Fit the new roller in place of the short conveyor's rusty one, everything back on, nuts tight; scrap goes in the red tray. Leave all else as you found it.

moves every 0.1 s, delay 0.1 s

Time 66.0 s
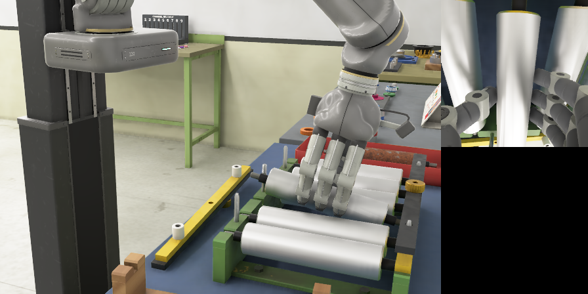C517 R546582459480598500464492407041t500466675i530531678m500531678r470531678e497461515

R501500500499500498500
R502503499498500496500
R504505499498500495500
R504505498498500494500
R503506498497500494500
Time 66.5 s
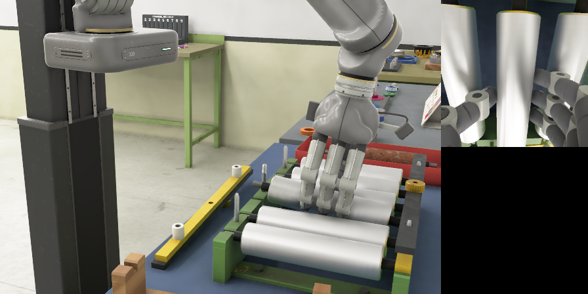C517 R548584459486599497463492407041t500466675i530531678m500531678r470531678e496460515

R501506500497500494500e492493496
R500505501498500495500
R500504501499500496500t500529490r500483495
R500502501499500497500
R500502500500500499500
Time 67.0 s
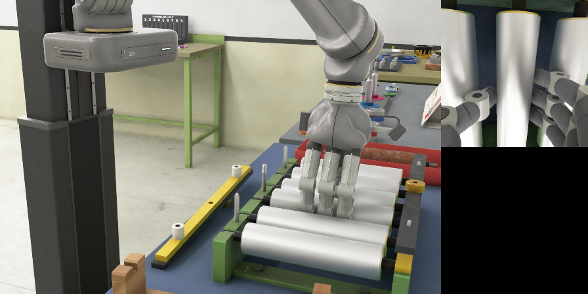C517 R548587458495600493463492408041t500466675i530531678m500531678r470531678e493457514

hold
hold
R500499500500500500500
hold
hold
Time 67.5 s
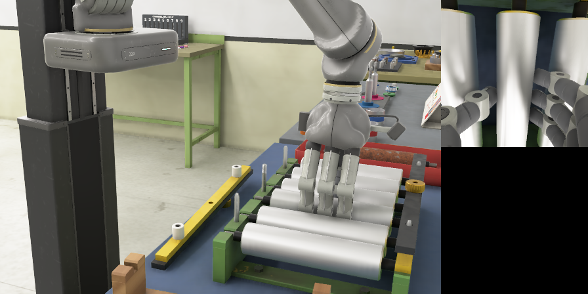C517 R548587458496600493463492408041t500466675i530531678m500531678r470531678e492456514

hold
R500498500
hold
hold
hold
R500500500t500521494i500488497m500488497r500488497
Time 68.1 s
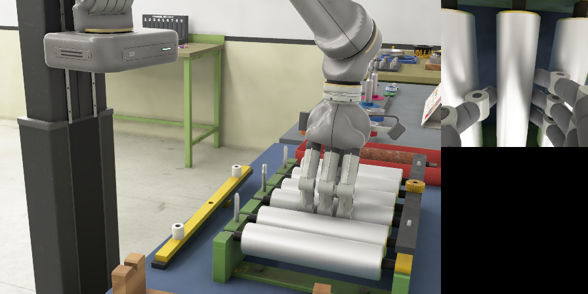C517 R548587458496600493463492408041t500466675i530531678m500531678r470531678e492456514

R500502500t500506498i500496499m500497499r500497499
R500503500t500499500i500501500m500501500r500501500
Rt500498500i500502500m500502500r500502500
Rt500499500
R500503501
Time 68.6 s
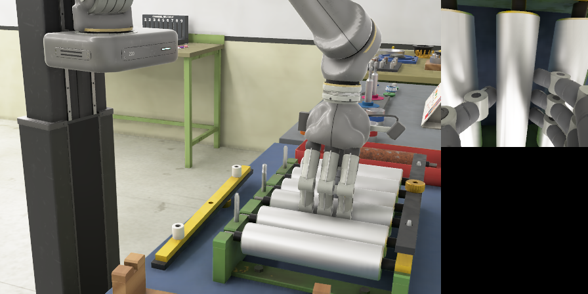C517 R548587458496600492463491408044t500465675i530532678m500532678r470532678e492456514

hold
R500502501
Ri500501500
R500501501
Rt500498500i500501500
